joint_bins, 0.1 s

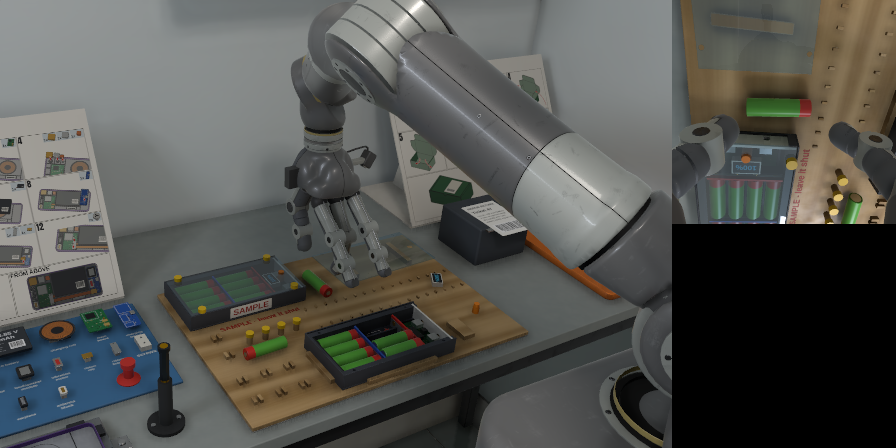R joints -32 60 -49 79 23 79 128, 692 27 82, -7 -1 -100, -99 -9 7, 70, tips 0 -47 176, 30 124 157, 0 46 178, -30 125 157. Torso joints 756. Camera -261 594 720, 75 -47 -47, -49 -87 7

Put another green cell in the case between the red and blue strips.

128 129 128 127 128 128 128 117 128 128 128 128 128 128 128 128 128 128 128 128 128
